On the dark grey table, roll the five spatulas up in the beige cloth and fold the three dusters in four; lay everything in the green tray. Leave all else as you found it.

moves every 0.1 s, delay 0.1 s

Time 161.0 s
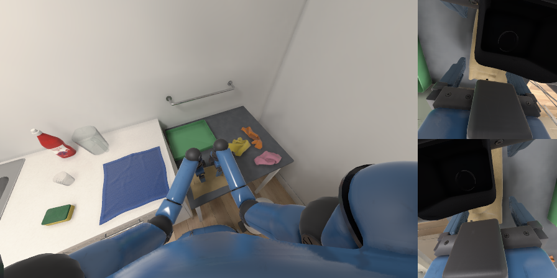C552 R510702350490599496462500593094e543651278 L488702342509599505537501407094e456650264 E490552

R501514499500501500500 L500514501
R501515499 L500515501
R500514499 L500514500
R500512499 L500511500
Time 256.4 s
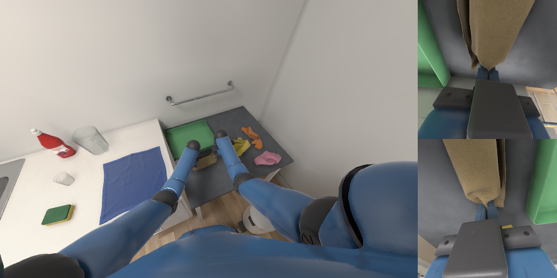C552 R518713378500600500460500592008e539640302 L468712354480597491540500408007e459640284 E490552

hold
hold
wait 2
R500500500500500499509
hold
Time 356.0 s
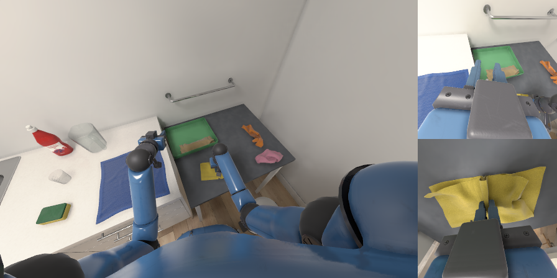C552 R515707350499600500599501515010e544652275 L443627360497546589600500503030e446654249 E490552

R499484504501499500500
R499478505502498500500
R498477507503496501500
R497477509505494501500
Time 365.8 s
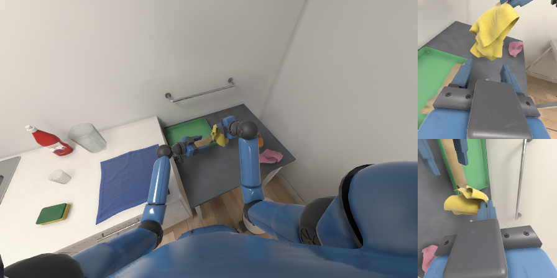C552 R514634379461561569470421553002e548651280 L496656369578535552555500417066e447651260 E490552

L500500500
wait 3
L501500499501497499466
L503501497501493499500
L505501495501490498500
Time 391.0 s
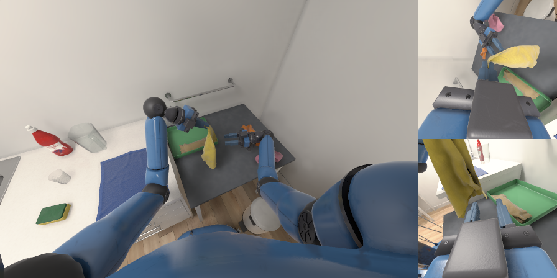C552 R524661375401514500500501600041e563643298 L499614359575562524449577461002e451636291 E490552

hold
hold
hold
hold
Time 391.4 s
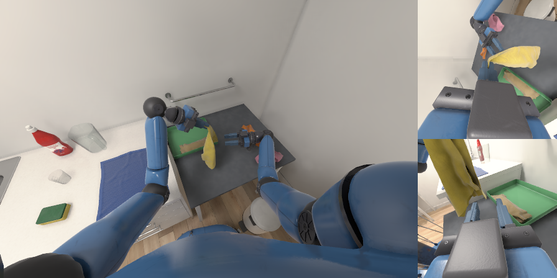C552 R524661375401514500500501600041e563643298 L499614359575562524449577461002e451636291 E490552

hold
hold
hold
hold
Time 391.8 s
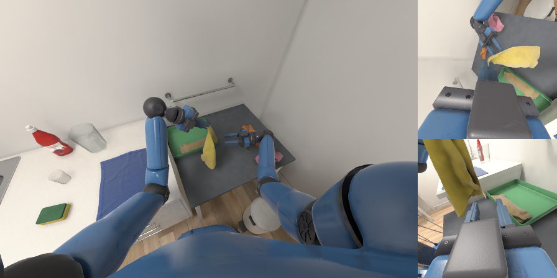C552 R524661375401514500500501600041e563643298 L499614359575562524449577461002e451636291 E490552

hold
hold
hold
hold
R496500500500500500494
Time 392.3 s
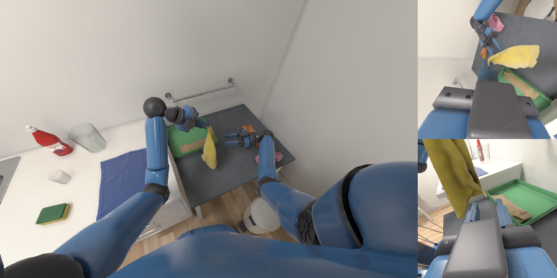C552 R524661375401514500500501600041e563643298 L499614359575562524449577461002e451636291 E490552

R491501499501499500500
R486501498501499499500
R483501498500499499500
R482501498500499499500
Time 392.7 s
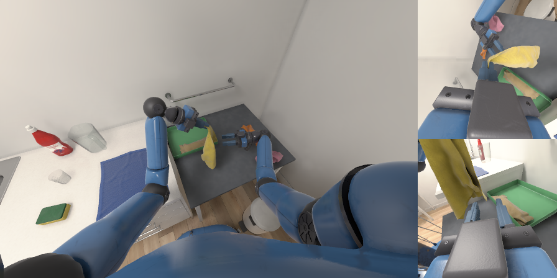C552 R520661375401515499499500600034e562643298 L499614359575562524449577461002e451636291 E490552

R482502498500499499500
R482502498500499499500
R482501499
R486501499501499499500
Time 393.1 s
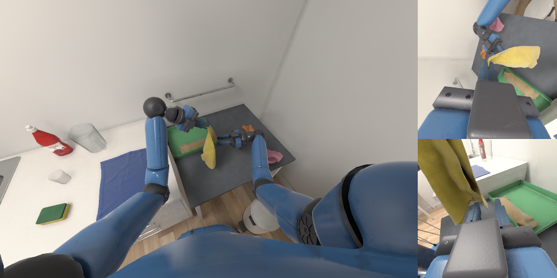C552 R512662374401516497497500600035e558644297 L499614359575562524449577461002e451636291 E490552

R490501499
hold
R499500499
hold
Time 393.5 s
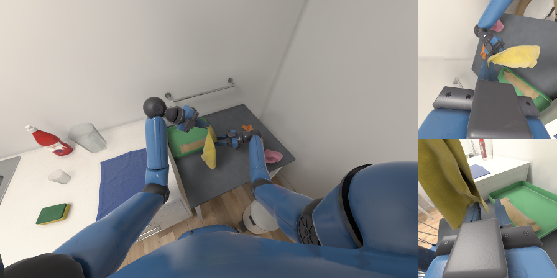C552 R508662374402517497496499600035e557644297 L499614359575562524449577461002e451636291 E490552

hold
R500500500500500500496
hold
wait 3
R500499500500500500496
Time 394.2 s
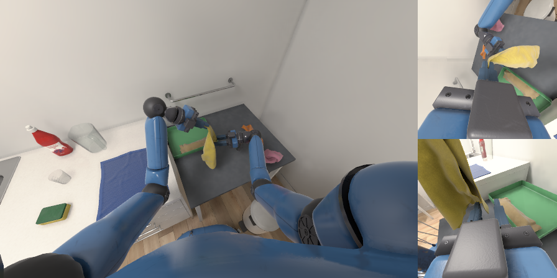C552 R508662374402517497496499600031e557644297 L499614359575562524449577461002e451636291 E490552

hold
R500499500500500500496
hold
R500500499500500500496
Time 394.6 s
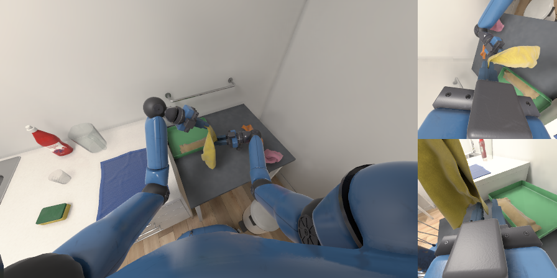C552 R508662374402517497497499600023e557644297 L499614359575562524449577461002e451636291 E490552

hold
R500500500500500500496
hold
R500500500500500500496
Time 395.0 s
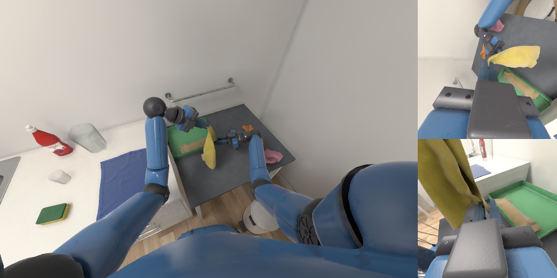C552 R508662374402517497497499600014e557644297 L499614359575562524449577461002e451636291 E490552

hold
R500499499500500500497
hold
R500500500500500500497
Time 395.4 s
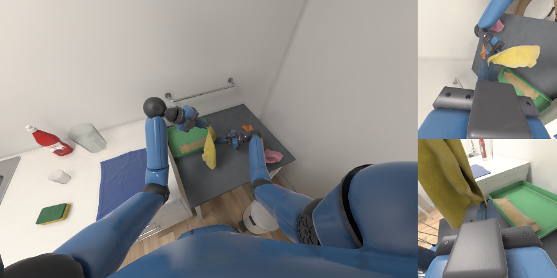C552 R508662374402517497497499600005e557644297 L499614359575562524449577461002e451636291 E490552

R500500500
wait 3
R500500500500500500505
hold
hold
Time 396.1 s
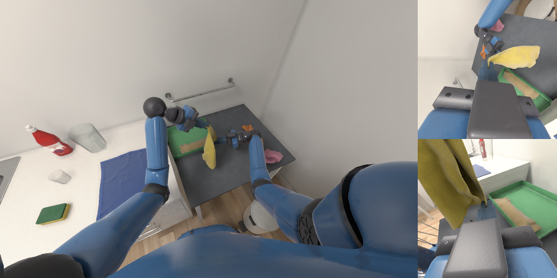C552 R508662374402517497497499600002e557644297 L499614359575562524449577461002e451636291 E490552

hold
hold
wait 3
R501499501502499498500 L499501498503500501500
R503498504505498495500 L499503497505500503500
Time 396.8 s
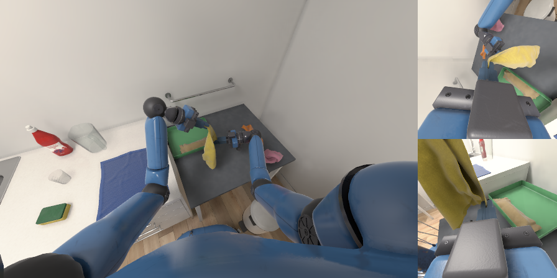C552 R508662374402518497496499600002e557644297 L499614359575562524449577462002e451636291 E490552

R505497506507497493500 L499504495507501504500
R506497508509496491500 L499506494508501505500
R507497509510496490500 L499507494509501505500
R507496509510496490500 L499507494509501505500
